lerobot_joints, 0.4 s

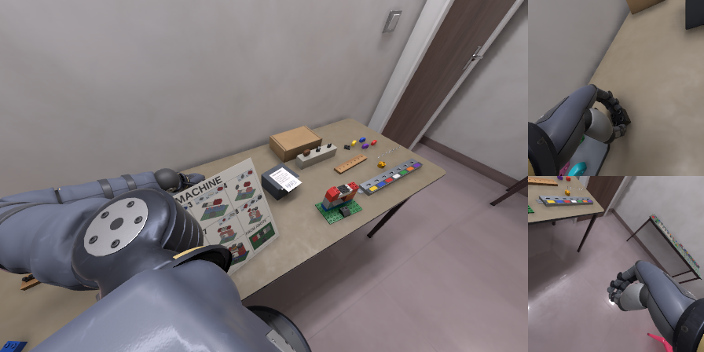R joints 91 97 -74 136 79 -73 41, 396 -360 266, 0 0 -100, 100 0 0, 0, tips 16 43 123, 24 52 125, 6 49 125, -10 42 60, -22 40 55. L joints 99 132 -128 122 36 -39 52, 239 565 20, 1 0 -100, -81 -59 0, 26, tips 15 -25 124, 24 -67 125, 7 -66 125, -9 -40 59, -21 -39 54. Torso joints 627. Base. Head 46 46. Camera 106 58 599, 49 50 -72, 72 -70 0
{"right_j1.pos": 90.9, "right_j2.pos": 97.2, "right_j3.pos": -73.7, "right_j4.pos": 135.9, "right_j5.pos": 78.6, "right_j6.pos": -73.3, "right_j7.pos": 41.0, "right_grip.pos": 0, "right_thumb_x.pos": 16.0, "right_thumb_y.pos": 42.8, "right_thumb_z.pos": 123.4, "right_index_x.pos": 24.2, "right_index_y.pos": 51.5, "right_index_z.pos": 125.1, "right_middle_x.pos": 5.8, "right_middle_y.pos": 49.3, "right_middle_z.pos": 124.6, "right_ring_x.pos": -9.8, "right_ring_y.pos": 41.5, "right_ring_z.pos": 60.4, "right_little_x.pos": -21.7, "right_little_y.pos": 40.2, "right_little_z.pos": 54.6, "left_j1.pos": 98.9, "left_j2.pos": 132.3, "left_j3.pos": -128.2, "left_j4.pos": 122.0, "left_j5.pos": 35.5, "left_j6.pos": -38.9, "left_j7.pos": 52.4, "left_grip.pos": 27, "left_thumb_x.pos": 15.4, "left_thumb_y.pos": -25.1, "left_thumb_z.pos": 124.3, "left_index_x.pos": 23.6, "left_index_y.pos": -66.7, "left_index_z.pos": 125.0, "left_middle_x.pos": 6.7, "left_middle_y.pos": -66.2, "left_middle_z.pos": 125.4, "left_ring_x.pos": -9.4, "left_ring_y.pos": -39.8, "left_ring_z.pos": 58.9, "left_little_x.pos": -20.9, "left_little_y.pos": -39.5, "left_little_z.pos": 53.5, "t1.pos": 626.6, "forward.pos": 0.0, "left.pos": 0.0, "turn_left.pos": 0.0, "pan.pos": 45.9, "tilt.pos": 45.8}

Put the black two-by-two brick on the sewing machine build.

{"right_j1.pos": 90.9, "right_j2.pos": 97.3, "right_j3.pos": -73.6, "right_j4.pos": 135.9, "right_j5.pos": 78.7, "right_j6.pos": -73.4, "right_j7.pos": 41.0, "right_grip.pos": 0, "right_thumb_x.pos": 15.7, "right_thumb_y.pos": 44.6, "right_thumb_z.pos": 123.2, "right_index_x.pos": 23.7, "right_index_y.pos": 49.8, "right_index_z.pos": 124.5, "right_middle_x.pos": 5.8, "right_middle_y.pos": 48.5, "right_middle_z.pos": 124.1, "right_ring_x.pos": -9.9, "right_ring_y.pos": 41.9, "right_ring_z.pos": 59.7, "right_little_x.pos": -21.5, "right_little_y.pos": 40.2, "right_little_z.pos": 54.6, "left_j1.pos": 90.8, "left_j2.pos": 134.5, "left_j3.pos": -112.1, "left_j4.pos": 128.3, "left_j5.pos": 47.8, "left_j6.pos": -45.0, "left_j7.pos": 48.8, "left_grip.pos": 12, "left_thumb_x.pos": 17.0, "left_thumb_y.pos": -45.0, "left_thumb_z.pos": 118.5, "left_index_x.pos": 22.6, "left_index_y.pos": -58.4, "left_index_z.pos": 122.7, "left_middle_x.pos": 6.1, "left_middle_y.pos": -55.7, "left_middle_z.pos": 121.6, "left_ring_x.pos": -10.4, "left_ring_y.pos": -41.5, "left_ring_z.pos": 57.0, "left_little_x.pos": -20.9, "left_little_y.pos": -40.4, "left_little_z.pos": 52.2, "t1.pos": 626.5, "forward.pos": 0.0, "left.pos": 0.0, "turn_left.pos": 0.0, "pan.pos": 45.8, "tilt.pos": 45.8}
